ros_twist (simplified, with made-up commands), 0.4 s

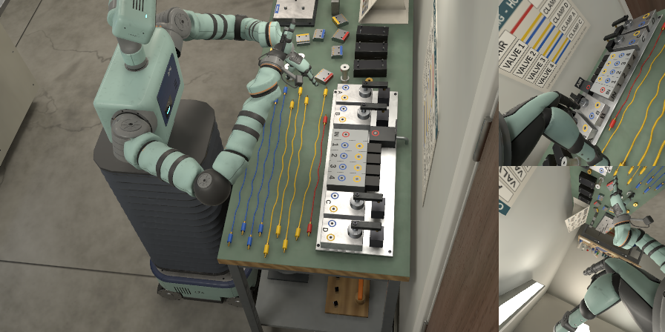R 465 58 577, 33 61 72, -14 78 -60, 61, tips 13 -11 103, 13 89 104, 5 37 63. L 451 209 201, 2 8 -100, -97 26 0, 61, tips 13 11 103, 13 -89 104, 5 -37 63. Base. Camera 687 -1132 1615, -20 56 -80, 98 16 -13

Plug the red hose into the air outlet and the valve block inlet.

right_twist: {linear: {x: 0.197, y: -0.183, z: -0.270}, angular: {x: 1.75, y: 3.06, z: -0.36}}
right_gripper: {position: 0.061}
right_thumb: {thumb_x: 0.000, thumb_y: 0.000, thumb_z: 0.000}
right_index: {index_x: 0.000, index_y: 0.000, index_z: 0.000}
right_middle: {middle_x: 0.000, middle_y: 0.000, middle_z: 0.000}
left_twist: {linear: {x: 0.000, y: 0.000, z: 0.000}, angular: {x: 0.00, y: 0.00, z: 0.00}}
left_gripper: {position: 0.060}
left_thumb: {thumb_x: 0.000, thumb_y: 0.000, thumb_z: 0.000}
left_index: {index_x: 0.000, index_y: 0.000, index_z: 0.000}
left_middle: {middle_x: 0.000, middle_y: 0.000, middle_z: 0.000}
cmd_vel: {linear: {x: 0.000, y: 0.000}, angular: {z: 0.000}}
